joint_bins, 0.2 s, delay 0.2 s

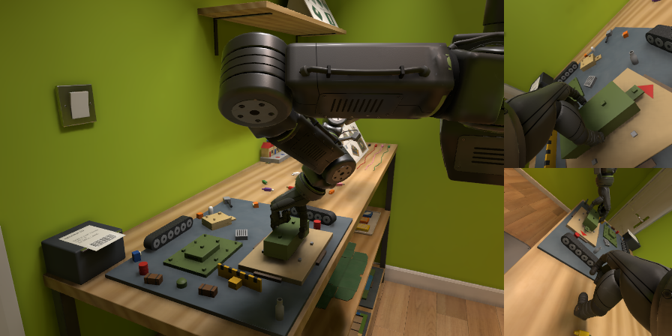R joints 93 71 -117 111 116 -41 -58, 425 -239 81, 0 0 -100, 19 98 0, 22, tips 13 15 90, 13 64 91, 5 36 62, -8 34 56, -18 33 50. L joints 97 30 -130 132 31 -75 121, 407 85 62, 1 0 -100, -100 1 -1, 34, tips 13 -7 105, 12 -69 105, 5 -38 53, -8 -35 47, -18 -35 43. Torso joints 772. Base. Camera 142 760 411, 44 -85 -27, -89 -46 -2

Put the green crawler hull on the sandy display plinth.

128 128 128 128 128 128 128 69 128 128 128 128 128 128 128 128 128 128 128 128 128 128 128 128 128 128 128 128 128 128 57 128 128 128 128 128 128 128 128 128 128 128 128 128 128 128 128 128 128 128
